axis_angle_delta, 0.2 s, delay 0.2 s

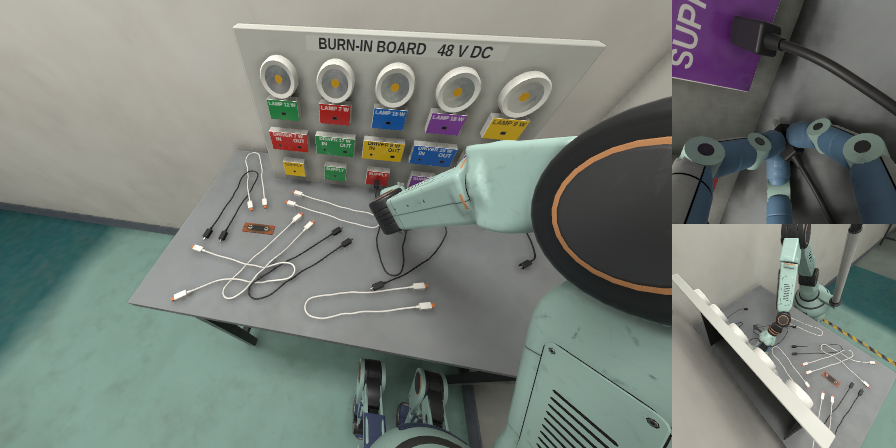R 566 123 815, 75 -15 -64, -63 13 -77, 7, tips 0 -8 143, 13 4 145, -12 2 144. Base. Head 10 54. Camera 73 223 1324, 59 10 -80, 17 -99 0

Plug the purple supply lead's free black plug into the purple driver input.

position: 0.1 0.0 1.4; rotation: -0.87 -0.49 0.03 0.1; gripper: 0.0; thumb: 0.0 0.4 -0.2; index: -1.5 -0.4 -0.7; middle: 1.5 -0.3 -0.7
base: 0.0 0.0 0.0
